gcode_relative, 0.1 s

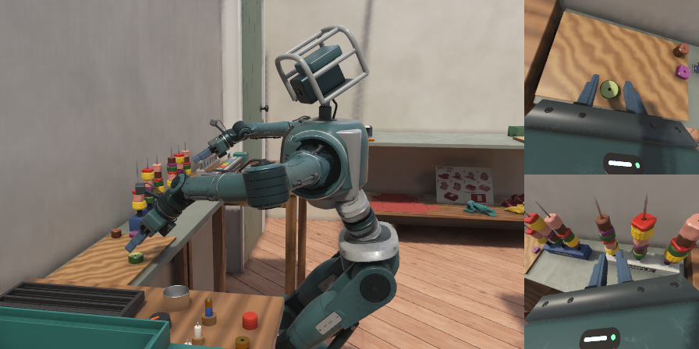R 528 -281 950, 79 35 -50, 41 -91 -1, 16. L 495 349 841, 69 0 -73, 1 -100 0, 44. Base. Camera -26 1418 1264, 17 -96 -21, -99 -17 0

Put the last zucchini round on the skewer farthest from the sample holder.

T2 G91 G1 X-0.3 Y-0.6 Z-8.5 A-0.1 B0.2 C0.2 S44.2
